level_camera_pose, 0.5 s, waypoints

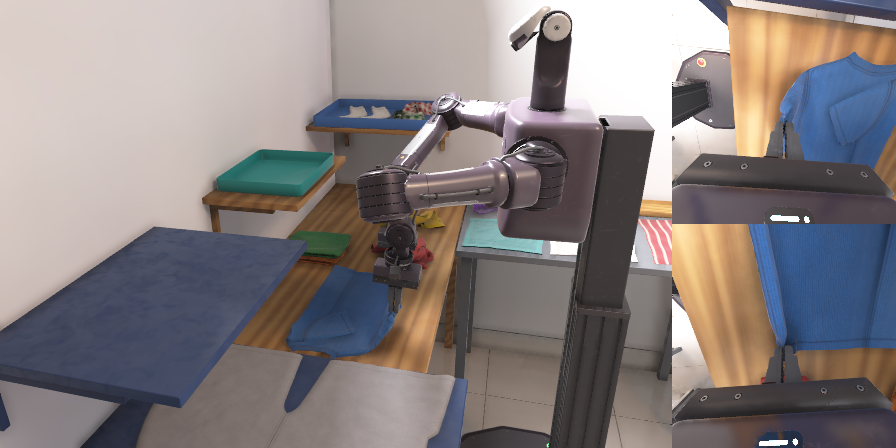R 162 801 1547, 0 100 0, -96 0 29, 2. L 122 750 1236, -7 100 2, -96 -7 29, 3. Base. Camera 1624, -1 39 92, 100 3 0
R540700637500600500404500529002 L531688559493600502404493529003 B500500500

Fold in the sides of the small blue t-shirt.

R536698638500600500404500529000 L519681562488599503405488528004
